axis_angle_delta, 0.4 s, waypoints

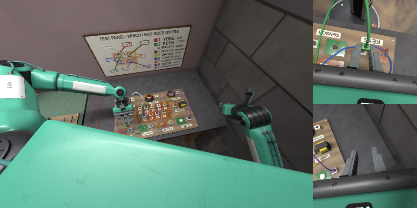R 499 -303 239, 70 0 -71, 10 -99 10, 30. L 323 242 119, -57 -24 -79, -39 92 1, 17. Base. Camera 122 14 737, 52 11 -85, 20 -98 0

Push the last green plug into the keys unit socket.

right position: 0.0 0.0 0.0; rotation: 0.88 0.47 0.04 0.1
left position: 0.0 0.0 -3.9; rotation: 0.33 -0.84 0.42 0.2; gripper: 0.0
base: 0.0 0.0 0.0
